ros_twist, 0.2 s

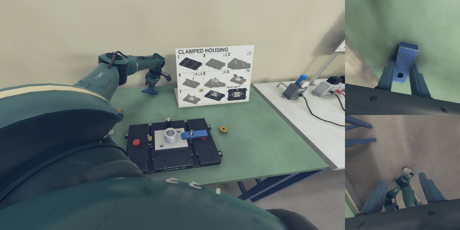R 322 -398 183, 0 1 -100, -63 -78 -1, 61. L 500 614 16, -13 29 -95, -92 -38 1, 28. Base. Head 42 46. Camera 89 54 494, 52 47 -72, 67 -74 0

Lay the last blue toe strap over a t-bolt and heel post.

right_twist: {linear: {x: 0.000, y: 0.000, z: 0.000}, angular: {x: 0.00, y: 0.00, z: 0.00}}
right_gripper: {position: 0.061}
left_twist: {linear: {x: 0.000, y: 0.000, z: 0.000}, angular: {x: 0.00, y: 0.00, z: -0.02}}
left_gripper: {position: 0.000}
cmd_vel: {linear: {x: 0.000, y: 0.000}, angular: {z: 0.00}}
head: {pan: 0.00, tilt: 0.00}
